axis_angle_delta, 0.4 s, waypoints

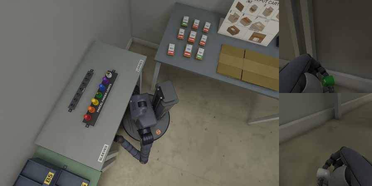R -38 -846 48, -5 -71 -71, -100 7 0, 10, tips 15 30 124, 16 65 125, 7 45 62, -10 43 56, -22 42 51. L 457 40 268, 29 -62 -73, -95 -6 -32, 12, tips 16 -27 124, 16 -63 126, 7 -45 63, -11 -43 56, -22 -42 51. Base. Camera 143 249 1777, -9 -33 -94, -96 27 0

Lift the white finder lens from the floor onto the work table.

right position: -7.9 1.1 12.1; rotation: -0.72 0.64 -0.26 13.3; gripper: 0.0; thumb: 0.1 1.0 -0.3; index: 0.1 -0.9 -0.2; middle: 0.0 0.0 0.0; ring: 0.0 -0.1 0.0; little: 0.0 0.0 0.0
left position: 0.0 0.0 0.0; gripper: 0.0; thumb: 0.1 -1.2 -0.3; index: 0.1 1.1 -0.3; middle: 0.0 0.0 0.0; ring: 0.0 0.1 0.0; little: 0.1 0.1 0.0
base: 0.0 0.0 0.0
